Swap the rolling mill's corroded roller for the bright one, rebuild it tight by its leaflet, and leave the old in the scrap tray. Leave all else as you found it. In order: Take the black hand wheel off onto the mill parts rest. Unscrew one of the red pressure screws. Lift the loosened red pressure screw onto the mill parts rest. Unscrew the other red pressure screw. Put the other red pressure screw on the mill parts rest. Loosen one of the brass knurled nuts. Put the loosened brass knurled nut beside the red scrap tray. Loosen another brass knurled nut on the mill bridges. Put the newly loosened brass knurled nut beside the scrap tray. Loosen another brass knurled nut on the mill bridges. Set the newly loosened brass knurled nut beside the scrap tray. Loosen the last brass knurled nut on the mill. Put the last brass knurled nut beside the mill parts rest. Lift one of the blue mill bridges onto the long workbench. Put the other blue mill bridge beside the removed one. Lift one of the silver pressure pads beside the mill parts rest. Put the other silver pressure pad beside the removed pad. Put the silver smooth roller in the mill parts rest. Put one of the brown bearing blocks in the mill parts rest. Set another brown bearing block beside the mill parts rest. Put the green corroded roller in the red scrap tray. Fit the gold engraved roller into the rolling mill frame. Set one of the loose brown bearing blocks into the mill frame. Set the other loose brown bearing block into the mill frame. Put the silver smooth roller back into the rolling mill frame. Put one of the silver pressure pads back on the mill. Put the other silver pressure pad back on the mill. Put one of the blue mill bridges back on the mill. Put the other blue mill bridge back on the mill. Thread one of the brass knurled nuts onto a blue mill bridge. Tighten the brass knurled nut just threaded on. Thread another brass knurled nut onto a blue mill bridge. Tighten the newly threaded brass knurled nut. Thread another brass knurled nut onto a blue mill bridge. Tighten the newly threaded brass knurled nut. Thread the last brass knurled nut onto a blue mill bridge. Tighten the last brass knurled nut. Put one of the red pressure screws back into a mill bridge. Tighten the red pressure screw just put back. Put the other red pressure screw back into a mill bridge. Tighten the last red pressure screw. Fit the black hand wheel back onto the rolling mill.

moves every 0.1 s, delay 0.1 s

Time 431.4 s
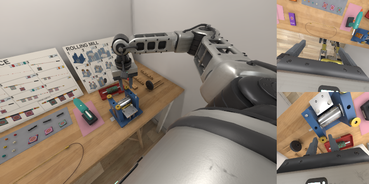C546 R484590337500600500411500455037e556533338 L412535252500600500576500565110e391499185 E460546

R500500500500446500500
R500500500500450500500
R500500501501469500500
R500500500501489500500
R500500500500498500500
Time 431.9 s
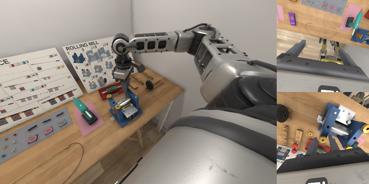C546 R484590337500600500477500403037e556533338 L412535252500600500576500565110e391498185 E460546

hold
R500500500
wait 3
R500501500
hold
hold
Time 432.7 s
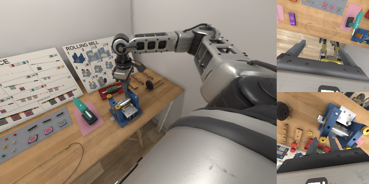C546 R484590337500600500479500402037e557533338 L412535252500600500576500565110e391498185 E460546

hold
R500500500500522500464
R500500500500545500500e499497500
R500500500500553500500
R500500500500554500500
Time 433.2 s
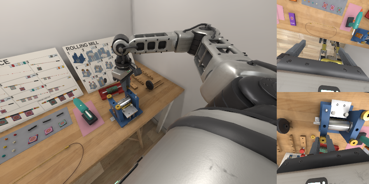C546 R484591337500600500440500420021e556533338 L412535252500600500576500565110e391498185 E460546

R500500500500554500500
R500500500500554500500e499498500
R500500500499554500500
R500500500499554500500
R500500500500554500500
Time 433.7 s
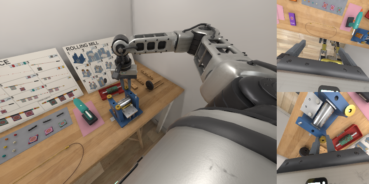C546 R484591337500600500400500508021e556533338 L412535252500600500576500565110e391498185 E460546

R500500500500554500500e501498500 Le501500500
R500500500500554500500
R500500500500554500500
R500500500500554500500
R500500500500554500500
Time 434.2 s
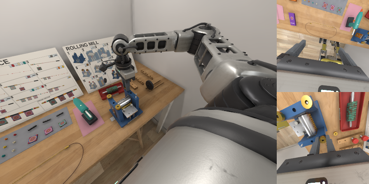C546 R484590337500600500454500589021e556532338 L412535252500600500576500565110e392498185 E460546

R500500500500554500500e499498500
R500500500500554500500
R500500500500554500500
R500500500500554500500
R500500500500554500500e499498500
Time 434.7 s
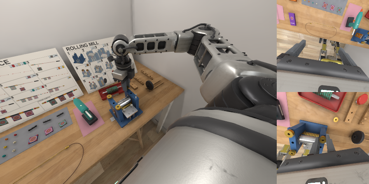C546 R484591337500600500551500586021e556533338 L412535252500600500576500565110e391498185 E460546

R500500500500555500500 Le499504501
R500500500500555500500e500498500
R500499500500556500500
R500499500500555500500
R500500500500554500500
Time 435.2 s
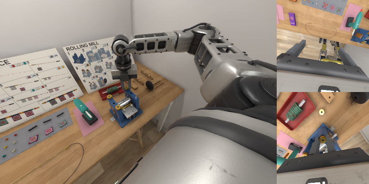C546 R484591337500600500600500502022e556532338 L412536252500600500576500565110e391499185 E460546

R500500500500555500500e499498500
R500500500500556500500
R500500500500555500500
R500500500500551500500
R500500500500533500500
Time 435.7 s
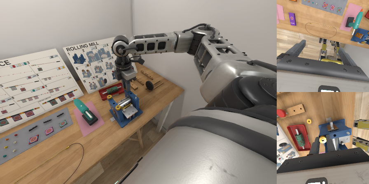C546 R484591337500600500555500416023e556533338 L412536252500600500576500565110e391499185 E460546

hold
hold
hold
R500500500500501500515
hold
hold
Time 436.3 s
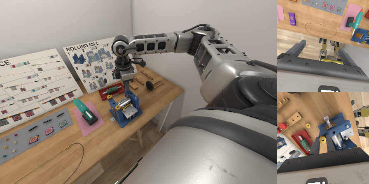C546 R484591337500600500538500407026e556533338 L412536252500600500576500565110e391499185 E460546

hold
R501494500
R501483500
R500475503500492500500
R500473509500477500500
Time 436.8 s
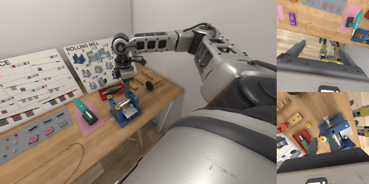C546 R484588337500600500537500407036e556532338 L412536252500600500576500565110e391499185 E460546

R500487515500464500500
R500509520500457500500
R501527523500454500500
R501535522500453500500
R501538520501452500500e496511501
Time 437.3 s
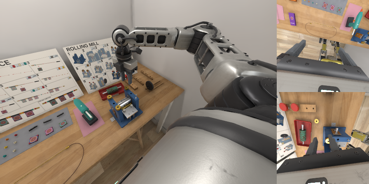C546 R484587345500600500586500449036e556533338 L412536252500600500576500565110e391499185 E460546

R501540519501452500500e494510501
R501540518501455500500
R501539515500460500500
R501530509500471500500
R500514503501486501500
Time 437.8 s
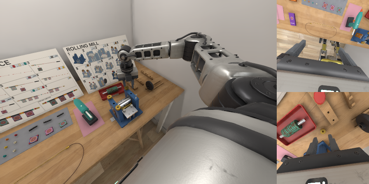C546 R485608355501600500595500530036e553540339 L412536252500600500576500565110e391499185 E460546

R500502501
R500499500500500500500
hold
hold
R500508500
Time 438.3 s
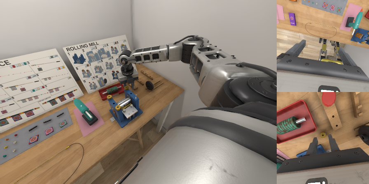C546 R485612356500600500591500542036e553541339 L412536252500600500576500565110e391499185 E460546

R500517500
R500521500
R500518500
R500511499
R500504500
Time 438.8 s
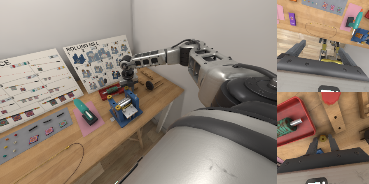C546 R485619356500600500591500542036e552544338 L412536252500600500576500565110e391499185 E460546

hold
hold
R500500500500500500464
hold
hold
hold
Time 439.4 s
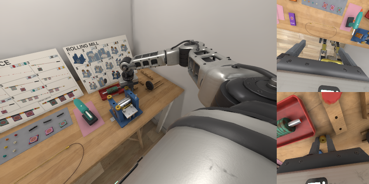C546 R485621356500600500591500542021e552545338 L412536252500600500576500565110e391499185 E460546

R500497500
R500486500
R500474500
R500469500
R500468500500497500500
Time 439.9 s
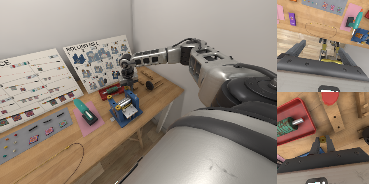C546 R485613356500600500591500542021e553541339 L412536252500600500576500565110e391499185 E460546

R501469498500479500500
R501471496500460500500
R502474492500452500500e505487500
R504477490500451500500
R504480488500450499500
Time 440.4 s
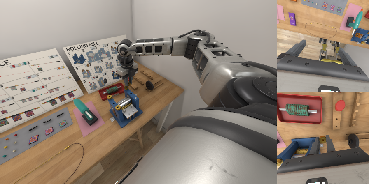C546 R485598354500600500560500580021e556536338 L412536252500600500576500565110e391499185 E460546

R504483487500450499500
R505486486499450500500
R506487485499450500500
R505489485500450500500e507494498
R505490485500450500500
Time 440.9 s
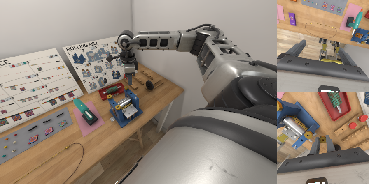C546 R488589347500600500470500596021e560533337 L412536252500600500576500565110e391499185 E460546

R505491484500449499500
R506492483500450499500
R506493483500450500500
R506494483500450500500
R506496483500450499500e506496498
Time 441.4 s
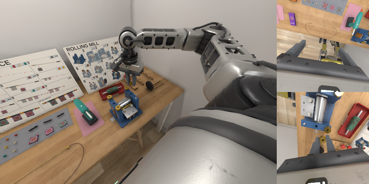C546 R491585338500600500405500532021e563532336 L412536252500600500576500565110e391499185 E460546

R505497484499450499500
R505497483499450500500
R506498483500450500500
R506499483500450500500
R506502483500450500500
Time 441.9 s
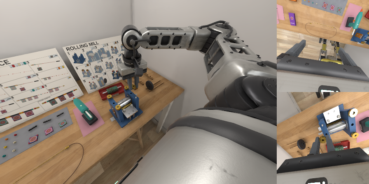C546 R494582329500600500419500441021e566531335 L412535252500600500576500565110e391499185 E460546

R505506484500450500500e504501499
R504510487500454500500e502500499
R503510492500471499500
R501507497
hold
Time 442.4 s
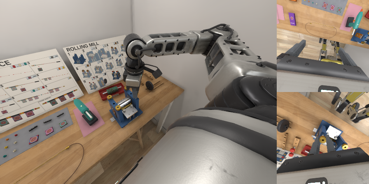C546 R497586321500600500487500401021e568533335 L412536252500600500576500565110e391499185 E460546

R500501500
hold
hold
R500502500500495501500
R500503500500491501500
R500504500500494500500
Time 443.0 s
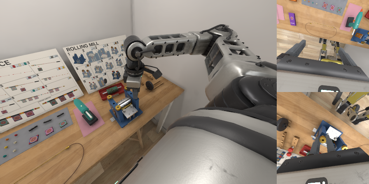C546 R497588321500600500491500400021e568533335 L412536252500600500576500565110e391499185 E460546

R500505500
R500506500
R500506500
hold
R500501500
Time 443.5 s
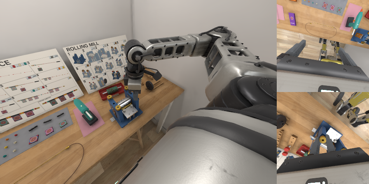C546 R497590321500600500496500400021e568534335 L412536252500600500576500565110e391499185 E460546

hold
hold
R500501500500522500500
R500501500500545500500
R500501500500553500500
R500501500500554500500
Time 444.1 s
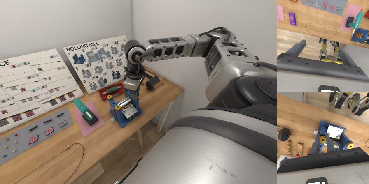C546 R497590321500600500455500410021e568534335 L412536252500600500576500565110e391499185 E460546

R500501500500555500500e501498500 Le500500499
R500501500500555501500
R500501500500555500500
R500501500500554500500
R500501500500554501500
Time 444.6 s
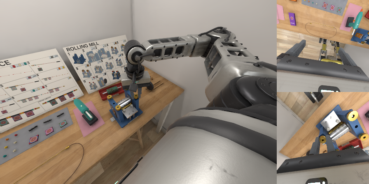C546 R497590321500600500400500501021e568535335 L412536252500600500576500565110e391499185 E460546

R500501500500554500500e501498500 Le500500499
R500501500500554500500
R500501500500554501500
R500501500500554501500
R500501500500554500500
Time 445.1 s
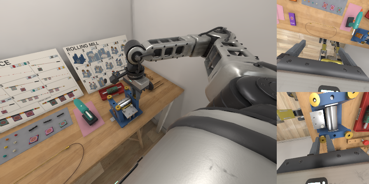C546 R497590321500600500440500580021e568534335 L412536252500600500576500565110e391499185 E460546

R500501500500554500500e500499501
R500501500500554500500
R500501500500554500500
R500501500500554500500
R500501500500554500500e501498500 Le500501500
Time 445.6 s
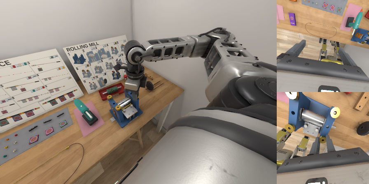C546 R497591321500600500536500593021e568535335 L412536252500600500576500565110e391499185 E460546

R500501500500554500500
R500501500500554500500
R500501500500554500500
R500501500500554500500
R500501500500555500500e501499501
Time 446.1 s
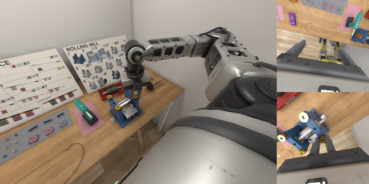C546 R497591321500600500598500518021e568535335 L412536252500600500576500565110e391499185 E460546

R500501500500555500500
R500501500500554500500
R500501500500554500500
R500501500500550500500e501498500 Le500501500
R500501500500531500500
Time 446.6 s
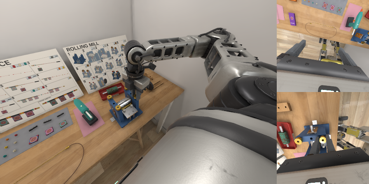C546 R497591321500600500567500426021e568535335 L412536252500600500576500565110e391499185 E460546

R500501500500511500500
hold
hold
R500501500500477500515
R500501500500455500500
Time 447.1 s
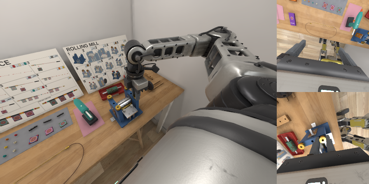C546 R497591321500600500556500417021e568534335 L412536252500600500576500565110e391499185 E460546

R500501500500446500500
R500500500500446500500
R500500500500446500500e500499501
R500500500500446500500
R500500500500446500500
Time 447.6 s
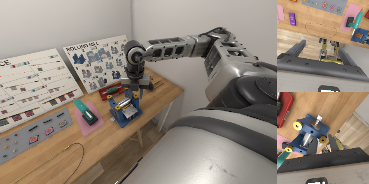C546 R497591321500600500600500502036e568535335 L412536252500600500576500565110e391499185 E460546

R500500500500446500500
R500500500500446501500e501498501
R500500500500446500500
R500500500500446500500
R500500500500446500500
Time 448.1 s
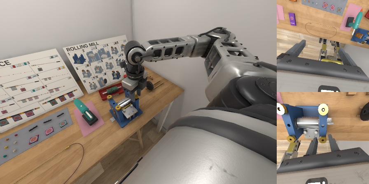C546 R497591321501600500551500586036e568535335 L412536252500600500576500565110e391499185 E460546

R500500501500446500500
R500500500500446500500e501497500 Le500501500
R500500500500446500500
R500499500500446500500
R500500500500446500500
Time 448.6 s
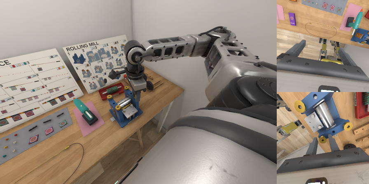C546 R497591321500600500453500588036e568534335 L412536252500600500576500565110e391499185 E460546

R500500500500446500500
R500500500500446500500e501499501
R500500500500446500500
R500500500500446500500
R500500500500446500500
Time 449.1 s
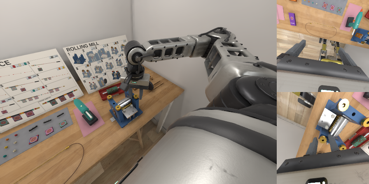C546 R497591321500600500400500507036e568535335 L412536252500600500576500565110e391499185 E460546

R500500500500446500500e499498500
R500500500500446500500
R500500500500446500500
R500500500500446500500
R500500500500446500500
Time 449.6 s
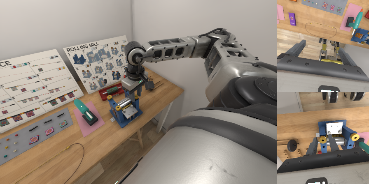C546 R497591321500600500442500419036e568535335 L412537252500600500576500565110e391499185 E460546

R500501500500450500500e499498501
R500500500500469500500
R500500500501489500500
hold
R500500500
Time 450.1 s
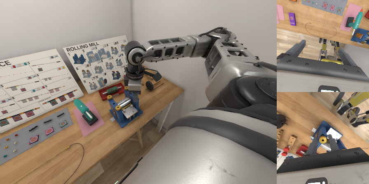C546 R497591321500600500497500400036e568535335 L412536252500600500576500565110e391499185 E460546

R500500500500504500464
R500500500499523500500
R500500500499543500500
R500500500500552500500
R500500500500554500500e499498501
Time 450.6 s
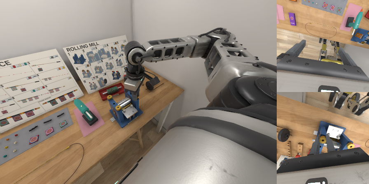C546 R497591321500600500455500411021e568535335 L412536252500600500576500565110e391499185 E460546

R500500500500554500500
R500500500500554500500
R500500500500554500500
R500500500500554500500
R500500500500554500500e501498500 Le501500500
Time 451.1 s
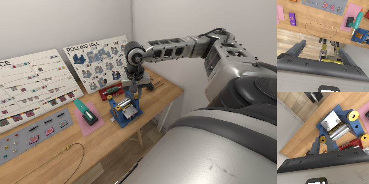C546 R497591321500600500400500491021e568535335 L412537252500600500576500565110e391499185 E460546

R500500500500554500500
R500500500500554500500
R500500500500554501500
R500500500500554501500
R500500500500554500500e500497500 Le500501500
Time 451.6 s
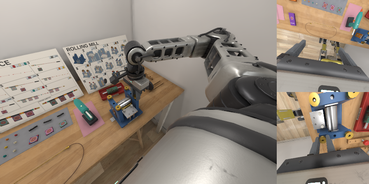C546 R497591321500600500440500580021e568535335 L412536252500600500576500565110e391499185 E460546

R500500500500554500500
R500500500500554500500
R500500500500554500500
R500500500500554500500
R500500500500554500500e500499501
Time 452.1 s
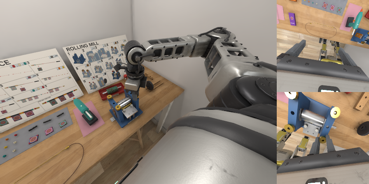C546 R497591321500600500536500593021e568535335 L412536252500600500576500565110e391499185 E460546

R500500500500554500500
R500500500500554500500
R500500500500554500500
R500500500500554500500e501499501
R500500500500554500500
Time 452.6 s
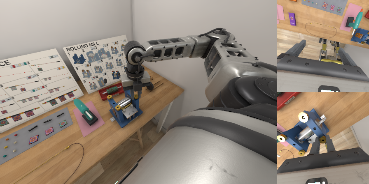C546 R497591321500600500598500518021e568535335 L412536252500600500576500565110e391499185 E460546

R500500500500554500500
R500500500500554500500
R500500500500554500500e501498501
R500500500500550500500
R500500500500532500500
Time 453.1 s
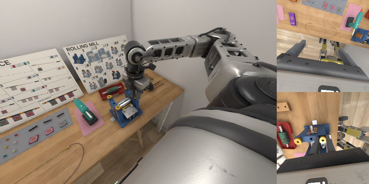C546 R497591321500600500568500426021e568535335 L412536252500600500576500565110e391499185 E460546

hold
hold
hold
R500500500500477500515
R500500500500455500500
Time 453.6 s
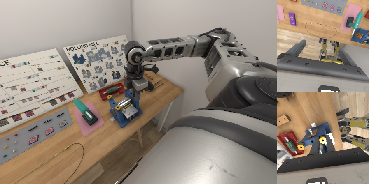C546 R497591321500600500556500417021e568535335 L412536252500600500576500565110e391499185 E460546

R500500500500447500500
R500500500500446500500e500497500 Le500500499
R500500500500446500500
R500500500500446500500
R500500500500446500500
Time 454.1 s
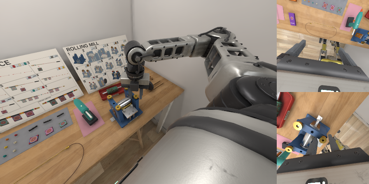C546 R497591321500600500600500502036e568535335 L412536252500600500576500565110e391499185 E460546

R500500500500446500500
R500500500500446500500e500499501
R500500500500446500500
R500500500500446500500
R500500500500446500500
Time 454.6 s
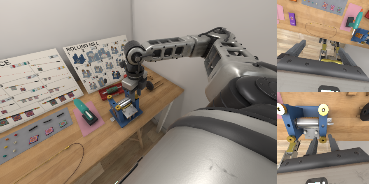C546 R497591321501600500550500586036e568535335 L412536252500600500576500565110e391499185 E460546

R500500500500446500500e501498501
R500500500500446500500
R500500500500446500500
R500500500500446500500
R500500500500446500500e501498500
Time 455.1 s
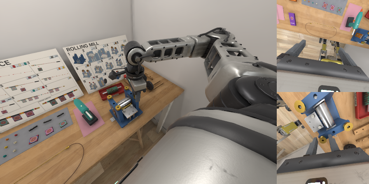C546 R497591321500600500444500583036e568535335 L412536252500600500576500565110e391499185 E460546

R500500500500446500500
R500500500500446500500
R500500500500446500500
R500500500500446500500
R500500500500446500500e500497500 Le501500500
